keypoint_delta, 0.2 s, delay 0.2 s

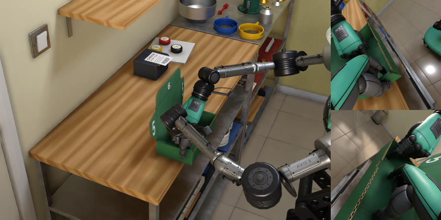R 103 1008 1231, -18 98 8, -41 0 -91, 58, tips 13 -4 124, 13 96 125, 6 43 73, -10 40 65, -22 39 58. L 79 985 1097, -9 99 -11, -42 -14 -90, 0, tips 15 -44 123, 15 -71 125, 6 -44 65, -10 -42 58, -21 -41 53. Base. Camera 1863, 1 59 81, 100 -2 0

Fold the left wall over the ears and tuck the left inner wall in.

R499516503501499497505501505t502501500i502500500m500500499r500500500l500500500 L497501499502502503502501503t504468483i503529490m500500499r500499499l501500500 B500500500
